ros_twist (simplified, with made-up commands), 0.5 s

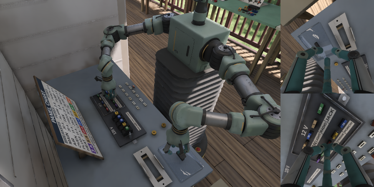R 500 -148 49, 0 0 -100, -100 -7 0, 0, tips 0 -8 147, 6 4 146, -7 4 146. L 403 398 160, 0 0 -100, 100 7 0, 27, tips 0 22 147, 19 -11 147, -19 -11 147. Base. Camera 726 704 901, -33 -64 -69, -89 46 -1

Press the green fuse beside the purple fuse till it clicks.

right_twist: {linear: {x: -0.008, y: 0.052, z: -0.035}, angular: {x: 0.00, y: 0.00, z: 0.00}}
right_gripper: {position: 0.000}
right_thumb: {thumb_x: 0.000, thumb_y: 0.000, thumb_z: 0.000}
right_index: {index_x: 0.000, index_y: 0.000, index_z: 0.000}
right_middle: {middle_x: 0.000, middle_y: 0.000, middle_z: 0.000}
left_twist: {linear: {x: 0.000, y: 0.001, z: 0.000}, angular: {x: 0.00, y: 0.00, z: 0.00}}
left_gripper: {position: 0.027}
left_thumb: {thumb_x: 0.000, thumb_y: 0.000, thumb_z: 0.000}
left_index: {index_x: 0.000, index_y: 0.000, index_z: 0.000}
left_middle: {middle_x: 0.000, middle_y: 0.000, middle_z: 0.000}
cmd_vel: {linear: {x: 0.000, y: 0.000}, angular: {z: 0.000}}
